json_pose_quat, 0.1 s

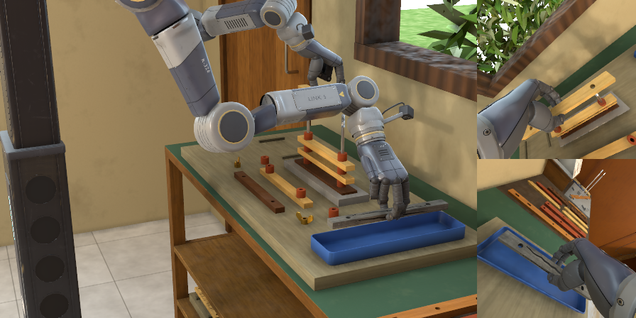R 514 -364 103, 0 2 -100, -1 -100 -2, 19, tips 16 28 124, 23 63 125, 6 62 125, -10 43 56, -22 42 51. L 564 -6 253, 0 1 -100, -100 6 0, 19, tips 15 -29 124, 24 -64 125, 6 -63 125, -10 -43 56, -22 -42 51. Base. Camera -256 -1491 675, 35 88 -32, 93 -38 -2
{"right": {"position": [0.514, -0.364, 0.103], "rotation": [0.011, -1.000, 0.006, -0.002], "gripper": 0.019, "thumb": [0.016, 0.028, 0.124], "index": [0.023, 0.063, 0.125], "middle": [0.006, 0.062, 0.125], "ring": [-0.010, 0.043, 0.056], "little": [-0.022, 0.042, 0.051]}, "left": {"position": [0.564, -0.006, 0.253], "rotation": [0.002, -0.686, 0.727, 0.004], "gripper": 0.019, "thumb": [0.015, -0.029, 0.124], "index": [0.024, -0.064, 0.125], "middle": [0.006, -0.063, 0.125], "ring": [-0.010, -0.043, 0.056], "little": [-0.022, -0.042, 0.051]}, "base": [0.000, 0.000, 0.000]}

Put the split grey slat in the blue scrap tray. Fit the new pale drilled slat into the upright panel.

{"right": {"position": [0.514, -0.363, 0.100], "rotation": [0.010, -1.000, 0.006, -0.002], "gripper": 0.004, "thumb": [0.016, 0.045, 0.119], "index": [0.023, 0.056, 0.123], "middle": [0.006, 0.053, 0.121], "ring": [-0.011, 0.043, 0.056]}, "left": {"gripper": 0.004, "thumb": [0.016, -0.045, 0.120], "index": [0.023, -0.058, 0.123], "middle": [0.006, -0.053, 0.122], "ring": [-0.011, -0.042, 0.056]}}
